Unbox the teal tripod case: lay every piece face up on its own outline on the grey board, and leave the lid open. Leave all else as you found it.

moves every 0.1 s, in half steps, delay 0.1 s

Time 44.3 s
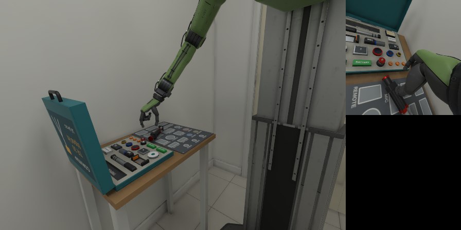C517 R466570444500600499402500480033t515515624i515582625m506543575r490540566e533465465

R453506396511508510500t500503500i500496500m500500499
R452506394511508506500t500501500i500498500
R453506396512506501500t500506499i500493499
R453506398511504499500t500499500i500501500
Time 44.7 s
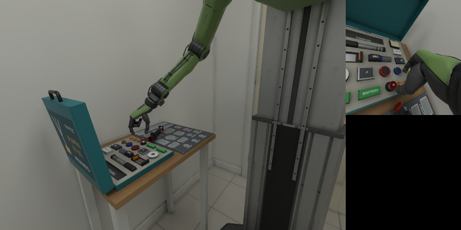C517 R456571422493599507401494485028t515517624i515576625m506544574r490540566e535481453

R458504413507504497500m500500501
R467502434505502496500
R483502462
hold
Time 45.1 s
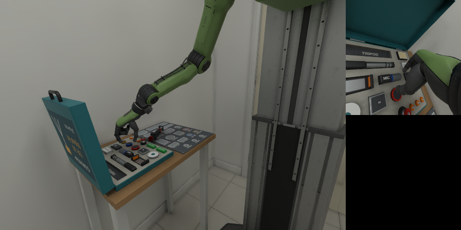C517 R447572404495599513401497487028t515517624i515577625m506543574r490540566e532494437

hold
R501498502
B500500499
B500500492
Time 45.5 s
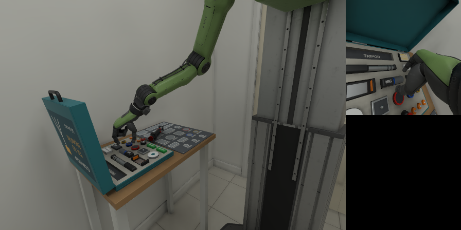C517 R447572403495599513401497487029t515516624i515577625m506543575r490540566e531495435

B500500478
R501500502 B500500461
R502500504 B500500447
R502500504500502500500 B500500436
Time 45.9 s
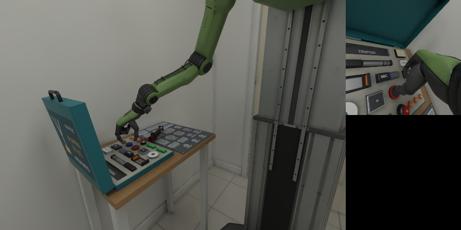C517 R449572410496599514400497492029t515516624i515577625m506543575r490540566e535495438

B500500430
B500500429
R502500499 B500500434
B500500441
